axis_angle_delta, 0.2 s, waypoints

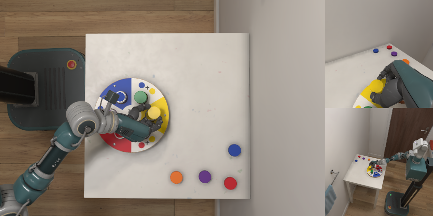R 538 -153 75, 47 41 -78, 66 -75 1, 20, tips 15 22 124, 15 70 125, 7 45 63, -10 43 56, -22 42 52. Camera 589 -172 1052, -2 3 -100, 100 -4 -3

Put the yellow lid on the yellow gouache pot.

position: -1.1 -0.6 -0.4; rotation: 0.17 -0.04 0.98 1.0; gripper: 0.6; thumb: 0.0 0.5 -0.1; index: 0.1 -0.6 -0.1; middle: 0.0 -0.1 0.2; ring: 0.0 0.0 0.1; little: 0.0 0.0 0.0
